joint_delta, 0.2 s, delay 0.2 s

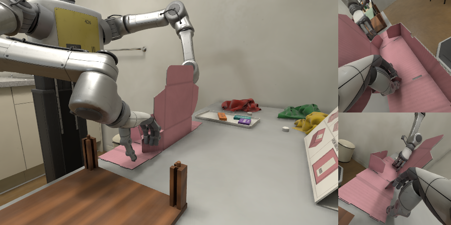R joints 51 52 -58 79 122 -58 -76, 642 -207 802, 0 26 -97, 0 97 26, 59, tips 12 13 134, 25 88 135, 6 89 135, -11 89 132. L joints 97 33 -143 86 8 17 82, 607 92 788, -5 23 -97, -13 97 23, 0, tips 18 -46 131, 25 -62 132, 6 -60 130, -13 -113 131. Torso joints 721. Base. Camera 980 -608 1037, -50 83 -24, 85 52 1

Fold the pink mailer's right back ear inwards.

R487529451653439620591501t500500500i500501500m500500500r500500500 L498480483471514537513501t503485493i499505498m500505498r498496499 B500500500
